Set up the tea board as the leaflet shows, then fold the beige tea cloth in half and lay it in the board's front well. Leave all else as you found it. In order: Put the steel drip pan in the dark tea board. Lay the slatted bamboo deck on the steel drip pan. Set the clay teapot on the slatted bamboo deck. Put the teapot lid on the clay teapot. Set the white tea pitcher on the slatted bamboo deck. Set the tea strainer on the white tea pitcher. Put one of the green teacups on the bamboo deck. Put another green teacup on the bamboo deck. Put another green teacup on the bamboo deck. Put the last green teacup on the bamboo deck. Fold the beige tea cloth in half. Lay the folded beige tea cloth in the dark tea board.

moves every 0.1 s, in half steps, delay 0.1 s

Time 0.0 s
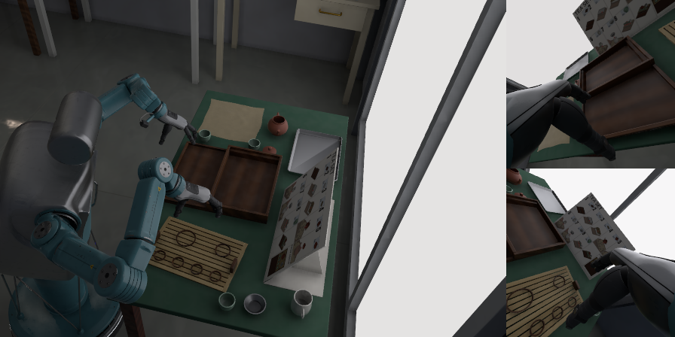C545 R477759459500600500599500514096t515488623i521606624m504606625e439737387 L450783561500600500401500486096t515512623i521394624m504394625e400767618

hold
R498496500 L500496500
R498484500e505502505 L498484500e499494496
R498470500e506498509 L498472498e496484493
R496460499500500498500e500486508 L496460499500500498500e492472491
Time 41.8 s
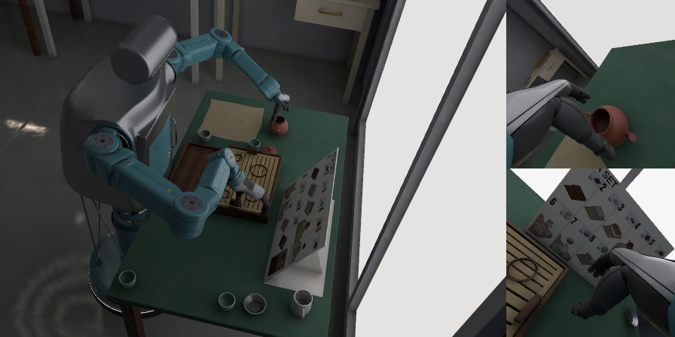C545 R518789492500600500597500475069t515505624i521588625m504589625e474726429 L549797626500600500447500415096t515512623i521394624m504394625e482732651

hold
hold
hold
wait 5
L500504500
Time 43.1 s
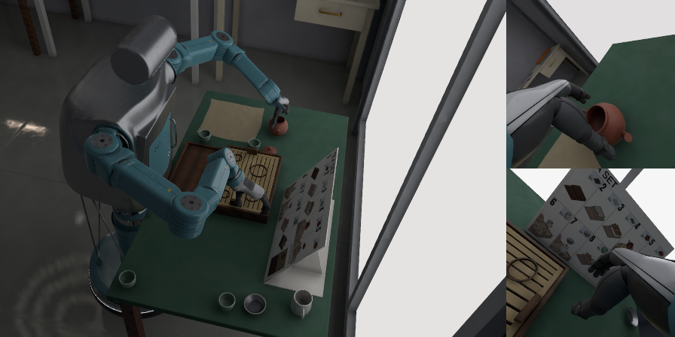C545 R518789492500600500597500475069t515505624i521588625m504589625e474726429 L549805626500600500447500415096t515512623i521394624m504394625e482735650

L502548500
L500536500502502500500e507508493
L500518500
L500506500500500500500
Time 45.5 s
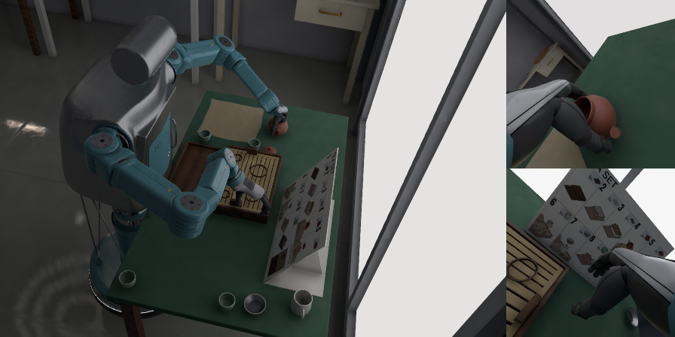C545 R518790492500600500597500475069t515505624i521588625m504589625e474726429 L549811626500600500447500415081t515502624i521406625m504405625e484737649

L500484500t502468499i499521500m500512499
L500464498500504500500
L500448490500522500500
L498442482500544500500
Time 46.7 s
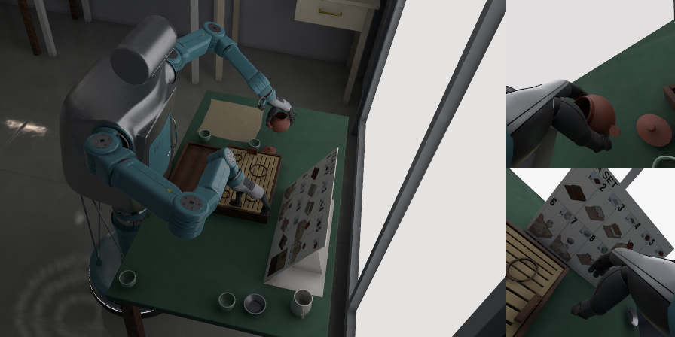C545 R518790492500600500597500475069t515505624i521588625m504589625e474726429 L548794608500600501400500492080t515501624i521406625m504406625e474728657

L494498442498560500500
L496498442500560500500e515496493
L495500444500562500500
L495500446498562500500
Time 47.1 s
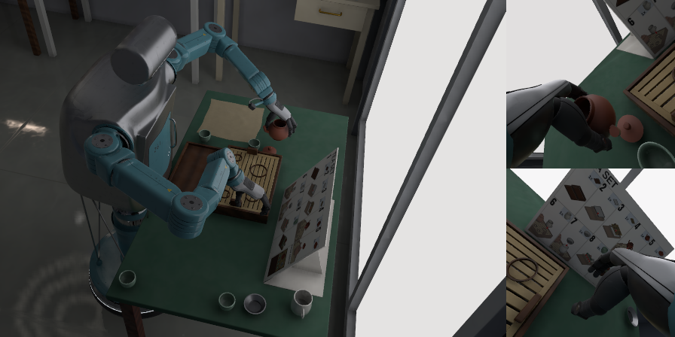C545 R518790492500600500597500475069t515505624i521588625m504589625e474726429 L546794594500600501409500542080t515501624i521406625m504406625e476728656

L495500444498562500500
L495498444500562500500
L495498444500562500500t500469498m501512499
L495500444500562500500
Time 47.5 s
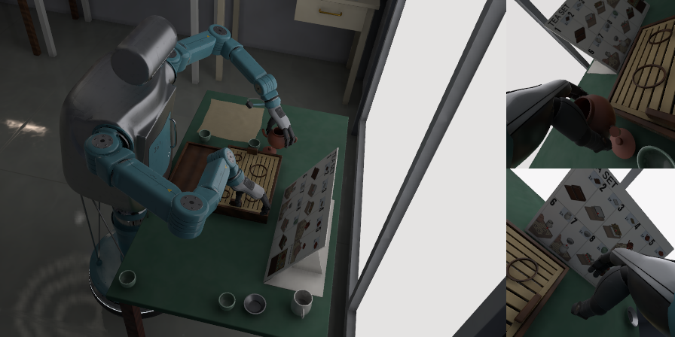C545 R518789492500600500597500475069t515505624i521588625m504589625e474726429 L545794581500600500438500578080t515501624i521406625m504406625e482730651

L495500444500564500500
L494498442500564500500
L494498442500562500500e547512451
L492500442500562500500e548510447
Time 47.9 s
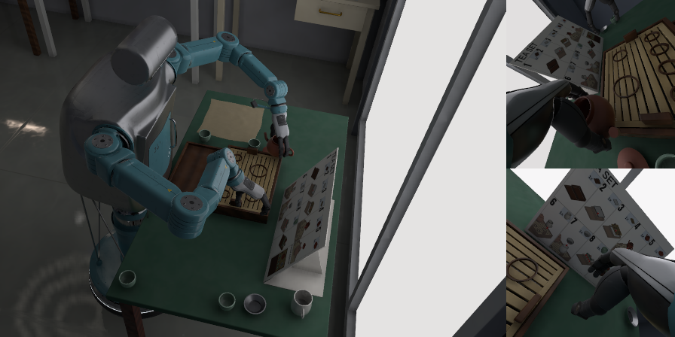C545 R518789492500600500597500475069t515505624i521588625m504589625e474726429 L544794571500600500474500597080t514501624i521406625m504406625e492733642

L487498446500562500500
L476500452500562500500
L463498461500562500500
L448500468500562500500t502469499
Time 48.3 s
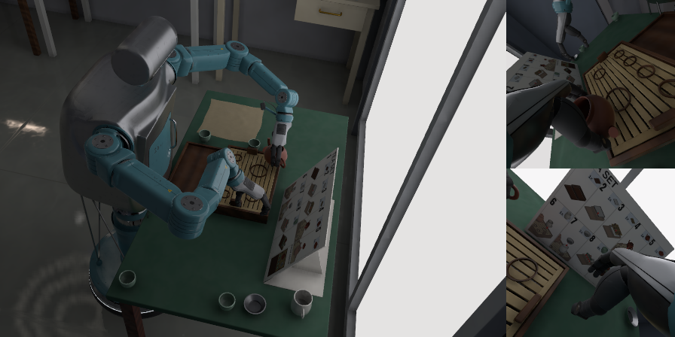C545 R518789492500600500597500475069t515505624i521588625m504589625e474726429 L539794559500600500526500596080t514501624i521406625m504406625e500736632

L444504475500558500500
L447508480500554500500e513504475
L461514488500542500500e512502477
L481518496500530500500
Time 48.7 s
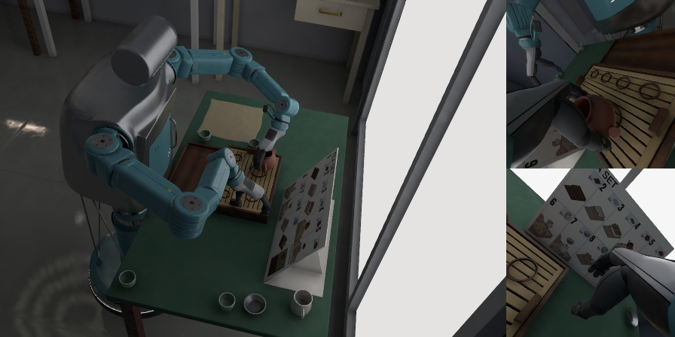C545 R518789492500600500597500475069t515505624i521588625m504589625e474726429 L529795555500600500559500581080t515501624i521407625m504406625e503737626

L494514499500516500500
L498506500
hold
hold
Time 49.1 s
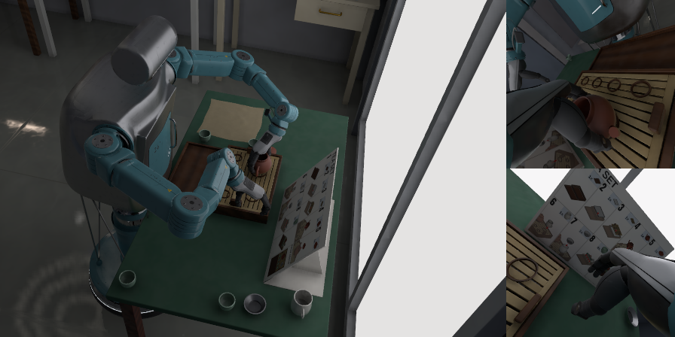C545 R518790492500600500597500475069t515505624i521588625m504589625e474726429 L527798554500600500567500574080t515501624i521407625m504406625e503738625

hold
L502502500
L502506500498500498500
L500510500
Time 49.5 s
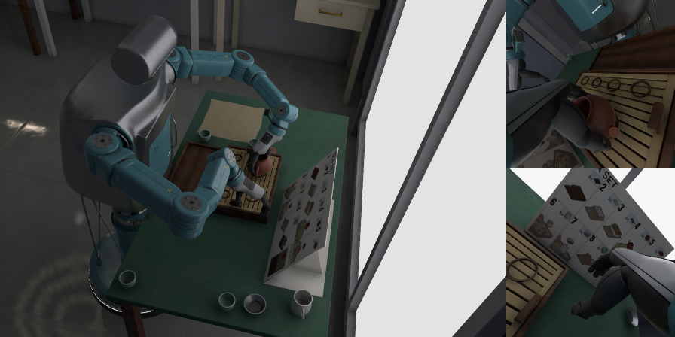C545 R518790492500600500597500475069t515505624i521588625m504589625e474726429 L527799554501600499567500574080t515501624i521407625m504406625e503738625

L500510502498500498500
L500510500
L500510500
L500510500t503468499i498520500
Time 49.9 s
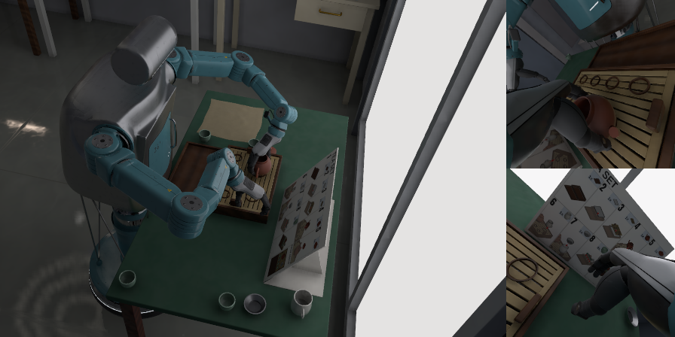C545 R518790492500600500597500475069t515505624i521588625m504589625e474726429 L527801554501600498567500574080t515501624i521407625m504406625e503739625

L500510500
L500498500
hold
L500500500
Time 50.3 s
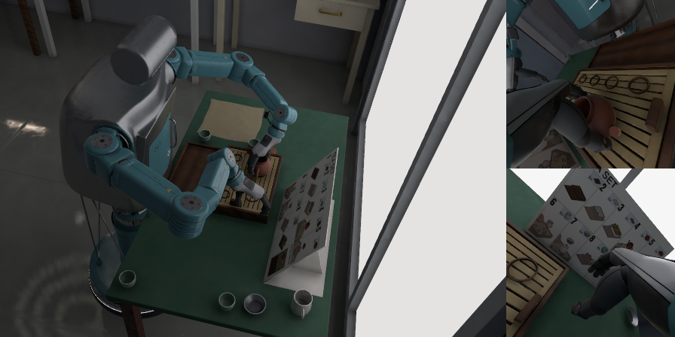C545 R518790492500600500597500475069t515505624i521588625m504589625e474726429 L527801554501600498567500574080t516501624i521407625m504406625e503740625

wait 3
Lt500476501i499515501m501508500
Lt500492501i500505501m500503500
Lt500501500i500499500m500499500
Lt500501500i500499500m500499500
Lt500501500i500499500m500498500
Lt500501500i500498500m500498500
Lt500505500i500495500m500494500
Lt500508499i500491499m500492500
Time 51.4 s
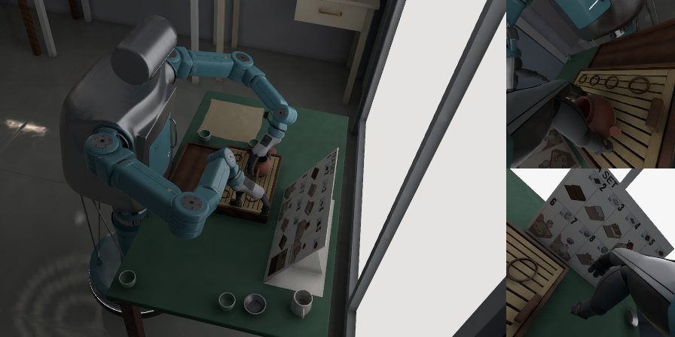C545 R518789492500600500597500475069t515505624i521588625m504589625e474726429 L527801554501600498567500574087t516505624i521403625m504403625e503740625

Lt500506499i500494499
Lt499502500i500498500
hold
hold
hold
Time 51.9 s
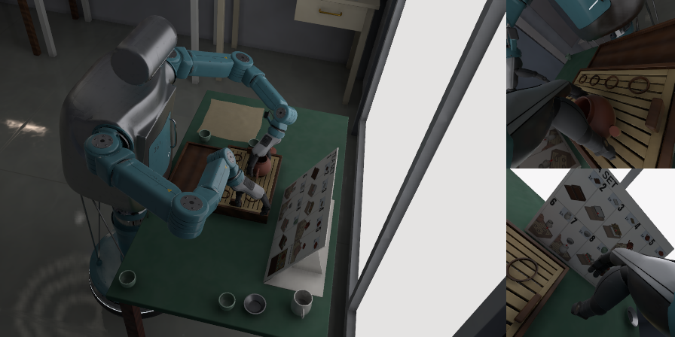C545 R518789492500600500597500475069t515505624i521588625m504589625e474726429 L527801554501600498567500574096t515511623i521396625m504396625e503740625

Lt500499500
L500496500
L500478500
L501456504
L503436516500488500500
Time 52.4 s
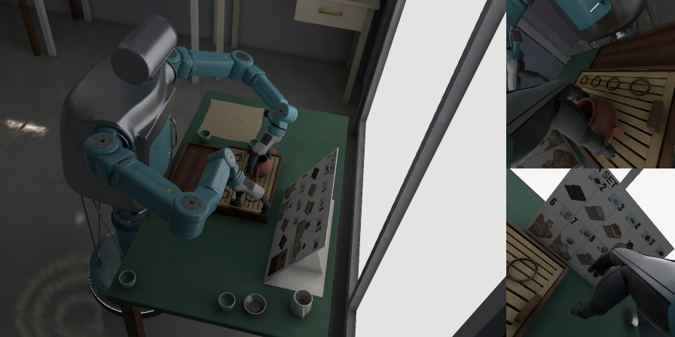C545 R518790492500600500597500475069t515505624i521588625m504589625e474726429 L527795555502600498566500575096t515510623i521396625m504396625e503738626

L508428529500474500500
L511442545500456500500
L514462556500444502500e457468568
L515482564500438502500
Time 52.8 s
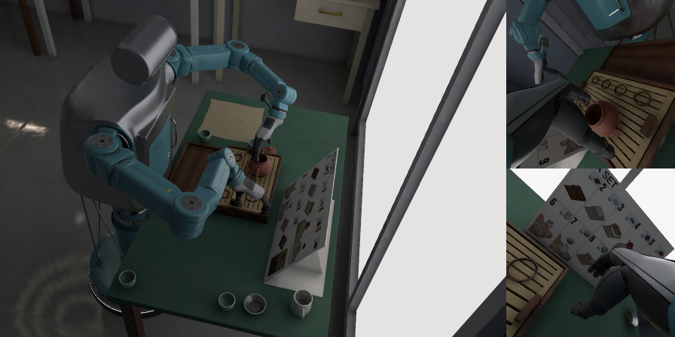C545 R518790492500600500597500475069t515505624i521588625m504589625e474726429 L529784564502600499542500591096t515510623i521396625m504396625e496731638

L516494568498438502500
L516504568498438502500
L517510564500438500500
L518520558500438500500
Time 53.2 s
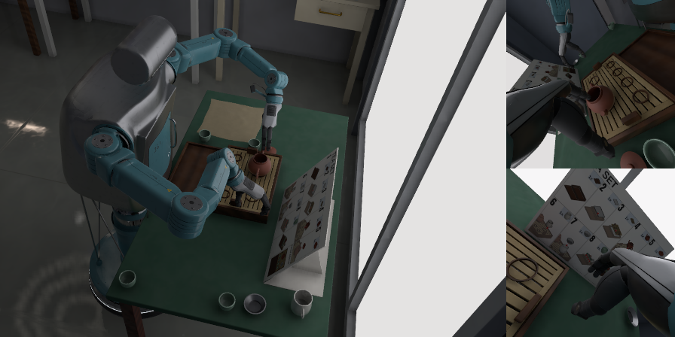C545 R518790492500600500597500475069t515505624i521588625m504589625e474726429 L534785579501600499490501599096t515510623i521396625m504396625e484728651

L517532552500438502500
L518548545500436502500
L518558539500438500500
L515566534500442500500
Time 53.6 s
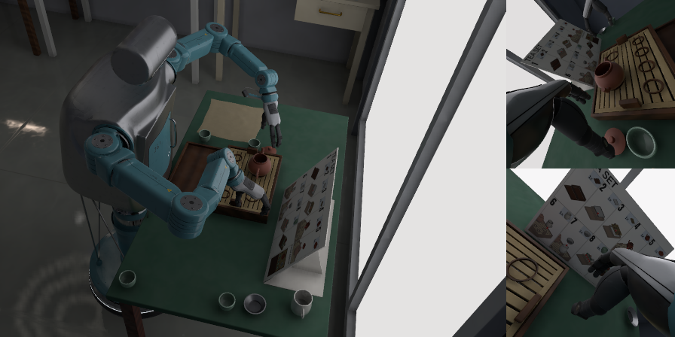C545 R518789492500600500597500475069t515505624i521588625m504589625e474726429 L537796589500600500446500584096t515510623i521396625m504396625e476728656

L514566528500448500500
L510554518500460500500
L506540507502474500500
L502522502502488500500
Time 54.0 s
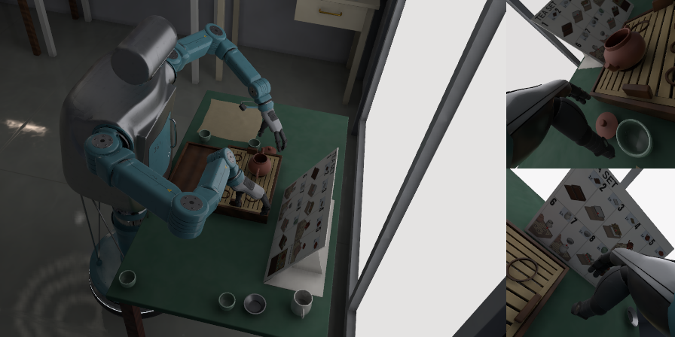C545 R518789492500600500597500475069t515505624i521588625m504589625e474726429 L539806592500600500427500568096t515510623i521396625m504396625e475731656

hold
L500500500
hold
L500502500t500493501i500504501m501503500
L500514500500498500500t500488501i500509501m501509500
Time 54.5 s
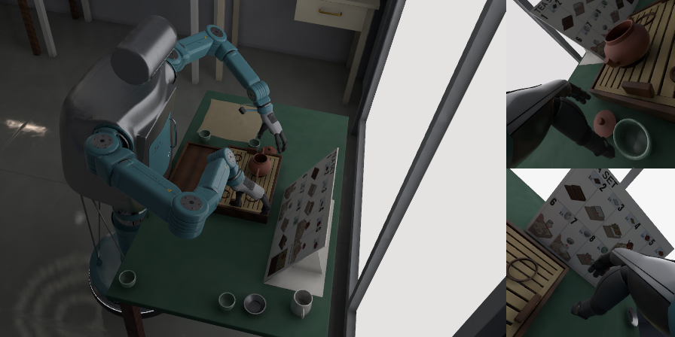C545 R518789492500600500597500475069t515505624i521588625m504589625e474726429 L539807592500600500426500567096t515509624i521397625m504396625e475731656

L500524500t500485501i500513500m500512500
L498526500t500488500i500510499m500512500
L498522500t500488500i500510500m500512500
L500514500t500487500i500511500m500512500
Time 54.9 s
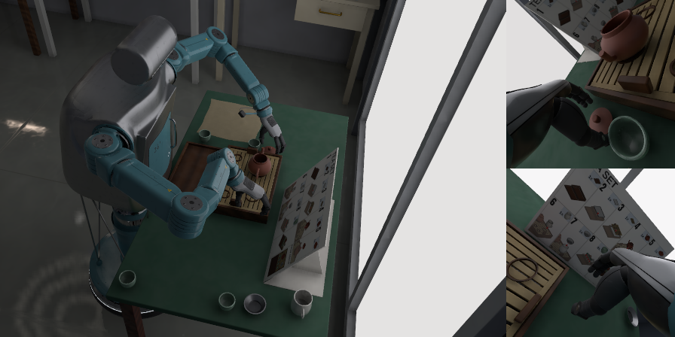C545 R518790492500600500597500475069t515505624i521588625m504589625e474726429 L539812592500600500426500567066t515492624i521412625m504411625e476733655

Lt500487500i500512500m500512500
Lt500489500i500511500m500512500
Lt500491500i500512500m500512500
Lt500499500i501505500m500505500
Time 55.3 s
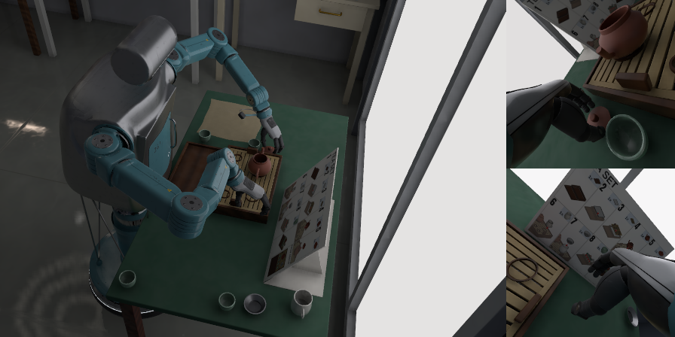C545 R518789492500600500597500475069t515505624i521588625m504589625e474726429 L539812592500600500426500567034t515477625i521428626m504428625e476733655

Lt500494498i500505499m500502499
Lt500499500i500503500m500502500
Lt500497500i500504500m500505500
Lt500498501i500504501
Lt500496500i500505500m500505500
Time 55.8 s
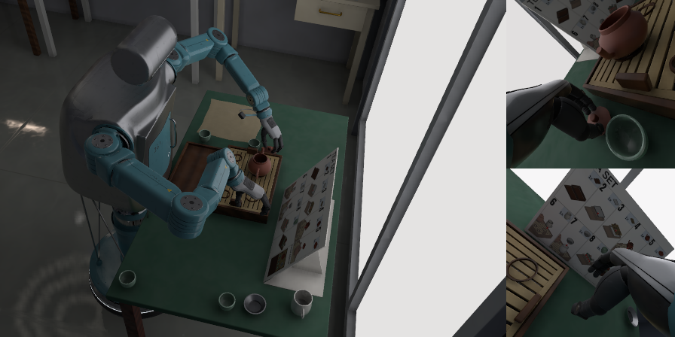C545 R518789492500600500597500475069t515505624i521588625m504589625e474726429 L539812592500600500426500567027t515475624i521433625m504432625e476733655

Lt500496500i500506500m500505500
Lt500495500i500506500m500505500
Li500506500m500505500
Lt500496500i500506500m500505500
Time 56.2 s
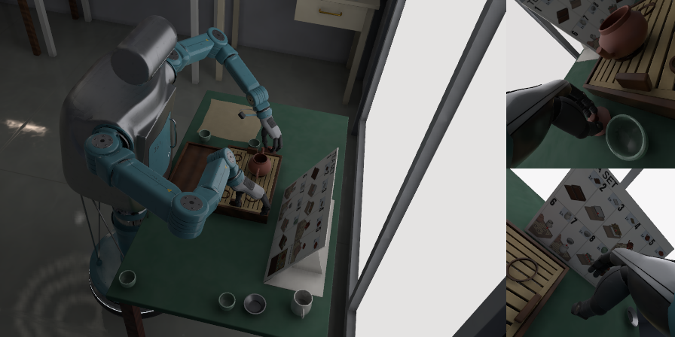C545 R518789492500600500597500475069t515505624i521588625m504589625e474726429 L539812592500600500426500567015t516469624i521440626m504438625e476733655

Lt500496500i500507500m500505500
Lt500495500i500507500m500505500
Lt499500500i500503499m500506500
Lm500505500
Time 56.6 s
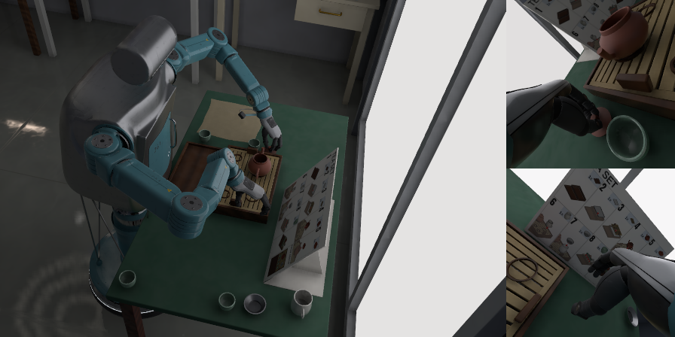C545 R518789492500600500597500475069t515505624i521588625m504589625e474726429 L539812592500600500426500567009t515467625i521444627m504444626e476733655

Lt500495499i500507498m500501499
Lt501488497i499509498m500500499
Lt501483495i499512496m500502498
Lt501483495i499512496m500504498
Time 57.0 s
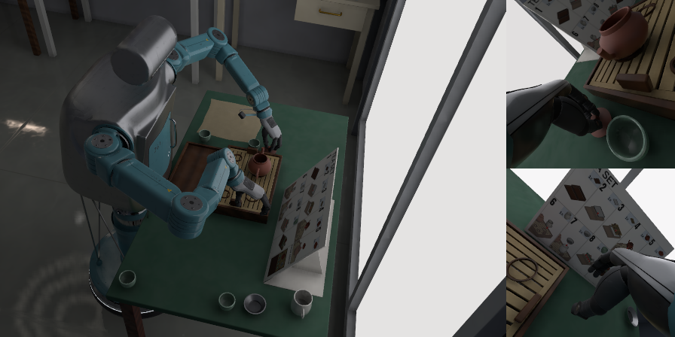C545 R518789492500600500597500475069t515505624i521588625m504589625e474726429 L539812592500600500426500567007t515466625i521446627m504444625e476733655

L498492502t502484495
L498472502
L501442496
L499418486
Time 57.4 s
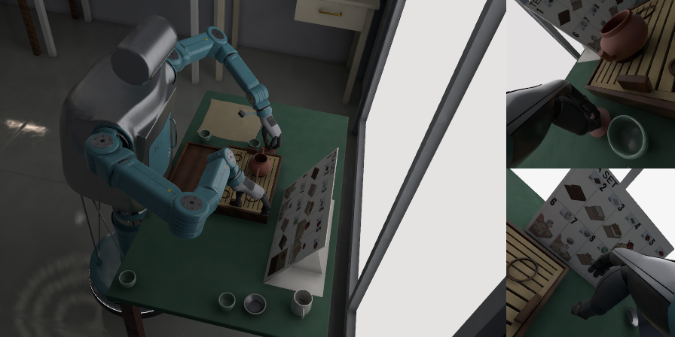C545 R518790492500600500597500475069t515505624i521588625m504589625e474726429 L539806592500600500426500567005t514465625i522448626m504444625e474731656

L496408470e501470504
L492412451
L486422433
L482436422
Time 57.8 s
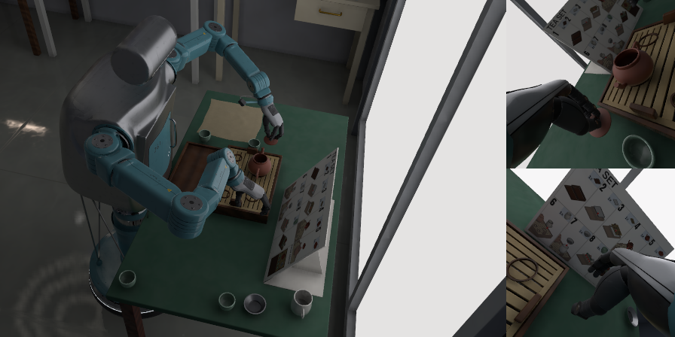C545 R518789492500600500597500475069t515505624i521588625m504589625e474726429 L537787582500600500426500567005t514465625i522448626m504444625e477727656

L478450415
L473468408
L469484408
L468496415
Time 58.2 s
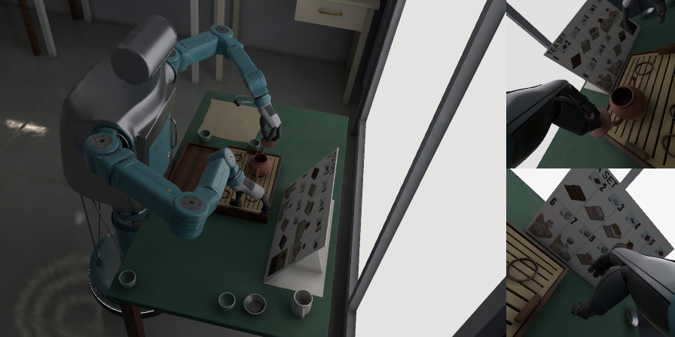C545 R518790492500600500597500475069t515505624i521588625m504589625e474726429 L531780563500600500425500567005t514465625i522448626m504444625e487729648

L472508434t504485495m501505497
L484520462e522512477
L493522485e508506490
hold
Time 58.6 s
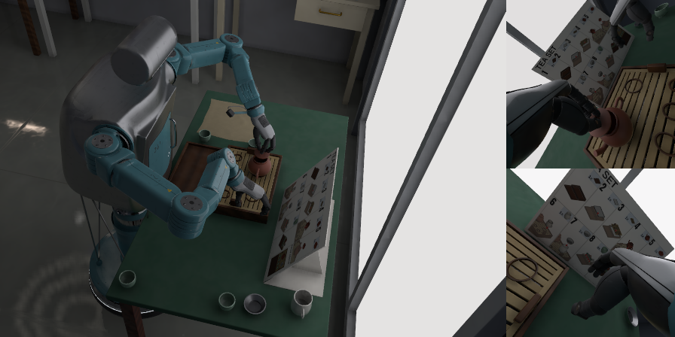C545 R518789492500600500597500475069t515505624i521588625m504589625e474726429 L528783554500600500425500567005t515465625i522447626m504444625e493731641

hold
L500500500
hold
L500502498
L497504496
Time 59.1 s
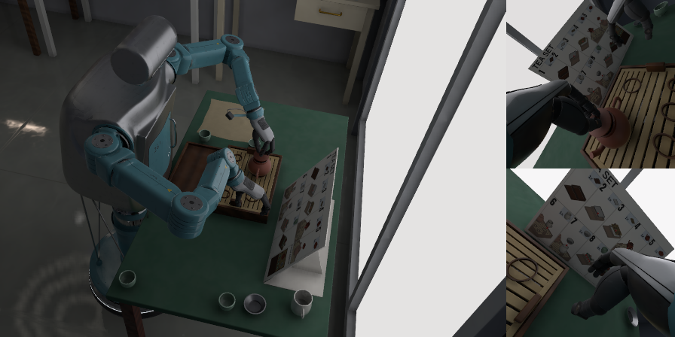C545 R518790492500600500597500475069t515505624i521588625m504589625e474726429 L527783553500600500426500567005t515465625i522447626m504444625e493732641

L497508496
L500510498
L500510500
L500510500
